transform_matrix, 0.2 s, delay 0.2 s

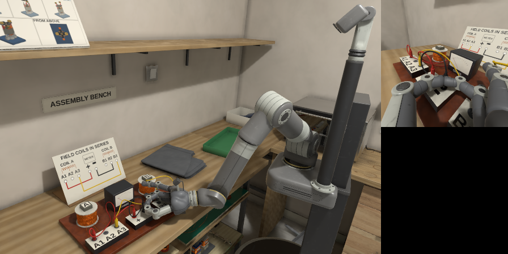R 521 548 72, 83 53 -17, 54 -84 5, 0, tips 0 -11 157, 30 96 176, 0 6 158, -30 96 176. Base. Camera -45 1245 743, 45 -82 -36, -87 -50 5
matrix: 0.116 0.544 0.831 0.521 0.135 -0.838 0.529 0.548 0.984 0.051 -0.170 0.072; gripper: 0.000; thumb: 0.000 -0.011 0.157; index: 0.030 0.096 0.176; middle: 0.000 0.006 0.158; ring: -0.030 0.096 0.176
base: 0.000 0.000 0.000

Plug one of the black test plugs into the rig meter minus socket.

matrix: 0.116 0.543 0.832 0.521 0.131 -0.838 0.529 0.548 0.985 0.048 -0.168 0.071; gripper: 0.013; thumb: 0.000 -0.020 0.158; index: 0.030 0.120 0.160; middle: 0.000 0.017 0.160; ring: -0.030 0.123 0.158
